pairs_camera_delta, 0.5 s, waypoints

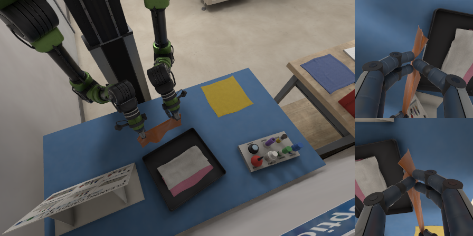R -164 66 790, 3 47 88, -46 -78 43, 0, tips 0 -6 144, 12 6 146, -12 7 145. L -23 -11 827, 2 47 88, 59 71 -39, 0, tips 0 8 143, 12 -8 145, -12 -7 145. Base. Camera 1738, -3 -47 -88

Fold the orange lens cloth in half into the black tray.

R: position x=+4 y=+4 z=-3 grip=+1 thumb thumb_x=+0 thumb_y=+5 thumb_z=-2 index index_x=+0 index_y=-4 index_z=-1 middle middle_x=+0 middle_y=-4 middle_z=-1 | L: position x=+4 y=+4 z=-3 thumb thumb_x=+0 thumb_y=-2 thumb_z=-1 index index_x=+0 index_y=+2 index_z=-1 middle middle_x=+0 middle_y=+3 middle_z=-1
